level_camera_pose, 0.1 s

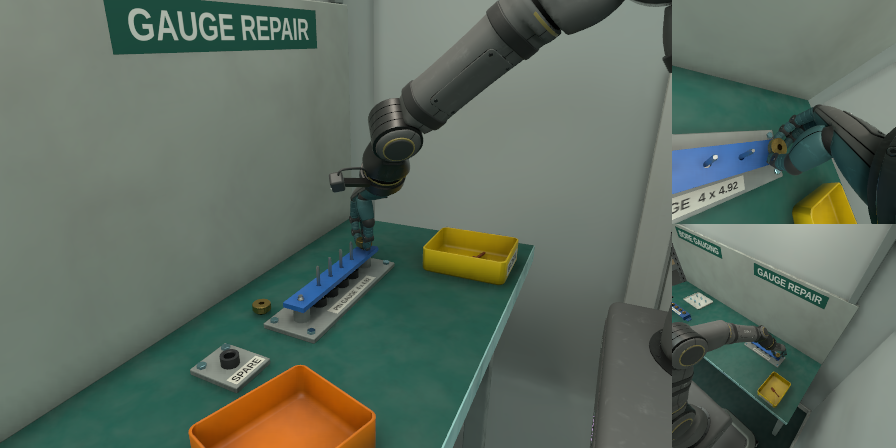R 36 289 706, -1 100 -2, -21 2 98, 17, tips 13 24 104, 20 55 105, 4 54 104. Base. Camera 1142, -1 35 94, 100 3 0
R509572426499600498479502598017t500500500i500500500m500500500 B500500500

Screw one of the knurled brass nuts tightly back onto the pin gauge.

R509572427500600500535500594003t503522492i499489497m501491497
